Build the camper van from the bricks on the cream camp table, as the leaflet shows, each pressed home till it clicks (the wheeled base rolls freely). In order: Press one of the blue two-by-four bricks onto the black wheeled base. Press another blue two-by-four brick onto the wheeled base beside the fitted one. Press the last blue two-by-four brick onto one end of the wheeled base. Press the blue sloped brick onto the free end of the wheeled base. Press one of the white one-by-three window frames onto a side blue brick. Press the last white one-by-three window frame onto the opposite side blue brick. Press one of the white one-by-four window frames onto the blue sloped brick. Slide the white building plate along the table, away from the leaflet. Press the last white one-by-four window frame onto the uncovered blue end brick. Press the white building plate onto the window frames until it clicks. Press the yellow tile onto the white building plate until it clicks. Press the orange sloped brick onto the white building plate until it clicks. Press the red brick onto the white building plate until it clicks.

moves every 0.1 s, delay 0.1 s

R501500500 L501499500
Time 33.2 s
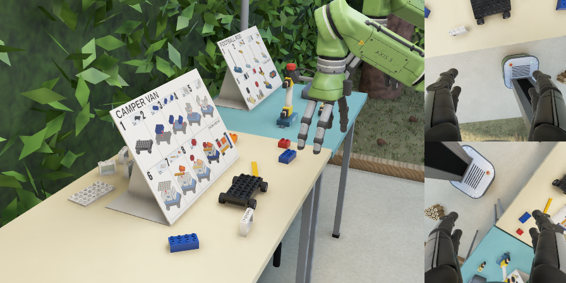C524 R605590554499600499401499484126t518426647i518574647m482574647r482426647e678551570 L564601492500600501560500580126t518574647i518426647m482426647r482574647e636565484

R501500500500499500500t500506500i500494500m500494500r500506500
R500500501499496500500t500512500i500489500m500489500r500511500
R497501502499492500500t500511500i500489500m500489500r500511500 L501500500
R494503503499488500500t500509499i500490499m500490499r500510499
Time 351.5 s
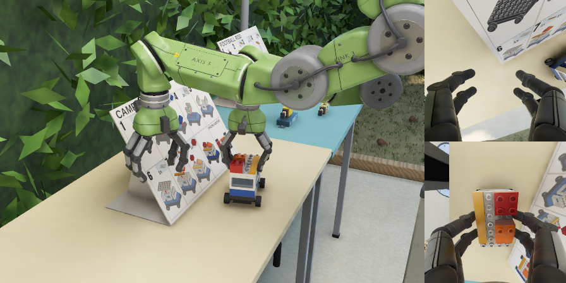C524 R523631518500600499402500520058t519463646i518537646m482537646r482463647e599579518 L472615479499600502584500555071t518543646i518457645m482457645r482543645e541553443

Rt500499500i500501500m500501500r500499500
Rt500499500i500502500m500502500
Rt500499500i500502500m500502500r500499500
Rt500499500i500502500m500502500r500499500
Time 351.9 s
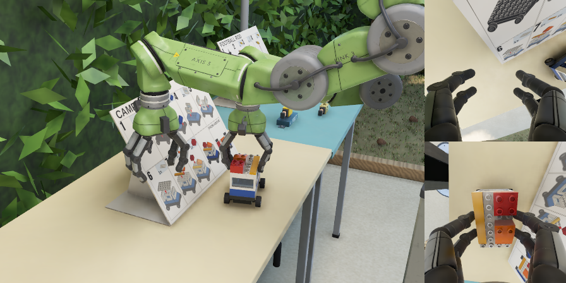C524 R523631518500600500402500520062t519460647i518538646m482538646r482460647e599579518 L472615479499600502584499555071t518543646i518457645m482457645r482543645e541553443

Rt500495500i500506500m500506500r500495500
Rt500490500i500510500m500510500r500490500
Rt500492500r500492500
Rt500496500
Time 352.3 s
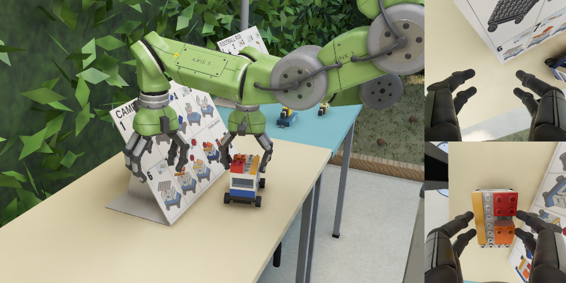C524 R523631518500600500402500520077t519453647i518545646m482546647r482453647e599579518 L472615479499600502584499555071t518543646i518457645m482457645r482543645e541553443

Rr500499500
hold
R501498500
R501493499
R501486499
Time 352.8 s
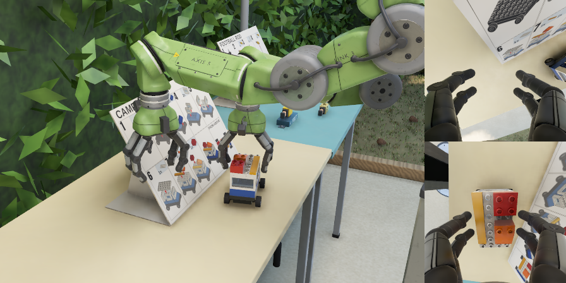C524 R523631518500600500402500520082t519451647i518548646m482548646r482451647e599579518 L472615479499600502584499555071t518543646i518457645m482457645r482543645e541553443

R501473500501500502500
R503463500501500505500
R508459500501500510500
R515460499502500515500
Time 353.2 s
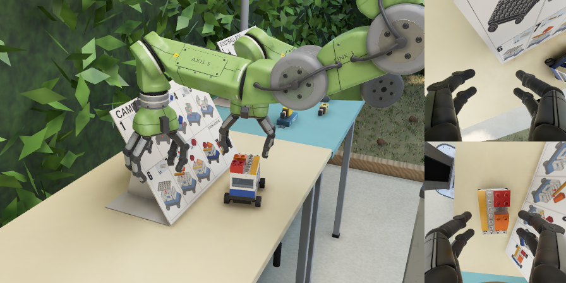C524 R524618518494600501402494520082t519451647i518548646m482549646r482451647e600578518 L472615479500600502584499555071t518543646i518457645m482457645r482543645e541553443

R525470498502500517500
R533481498503500517500 L502499500
R535490498503500515500
R531495498503500512500
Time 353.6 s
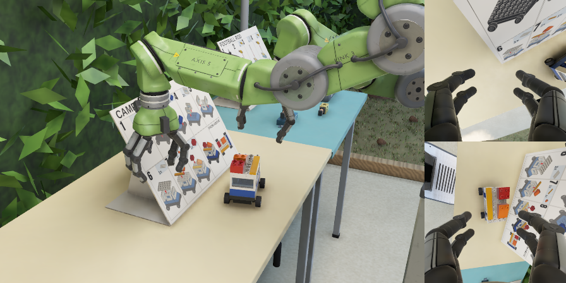C524 R534606517470595505407469519082t519451647i518549646m482549646r482451647e620578518 L472615479500600502584499555071t518543646i518457645m482457645r482543645e541553443

R522498498502500509500
R512499499501500506500
R505500499
R502500499
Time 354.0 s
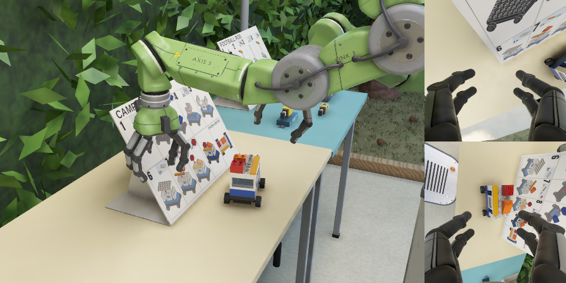C524 R542605517459591507411458518082t519451647i518549646m482549646r482451647e638575521 L472615479499600502584500555071t518543646i518457645m482457645r482543645e541553443

hold
hold
hold
hold
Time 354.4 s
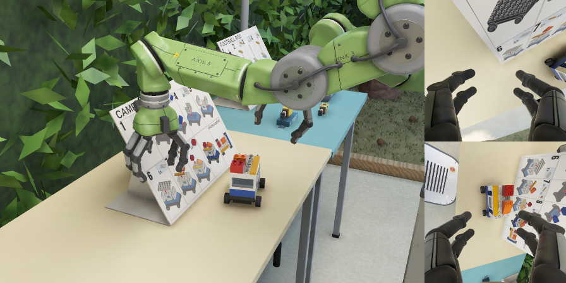C524 R542605516459591507411458518082t519451647i518549646m482549646r482451647e639575522 L472615479499600502584500555071t518543646i518457645m482457645r482543645e541553443

hold
hold
hold
hold
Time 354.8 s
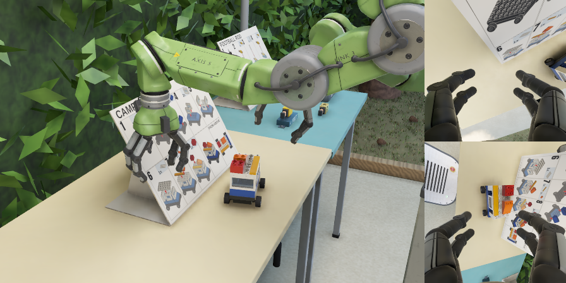C524 R542605516459591507411458518082t519451647i518549646m482549646r482451647e639575522 L472615479499600502584500555071t518543646i518457645m482457645r482543645e541553443

hold
hold
hold
hold
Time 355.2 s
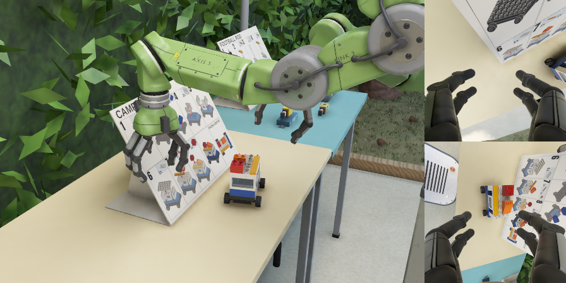C524 R542605516459591507411458518082t519451647i518549646m482549646r482451647e639575522 L472615479499600502584500555071t518543646i518457645m482457645r482543645e541553443

done
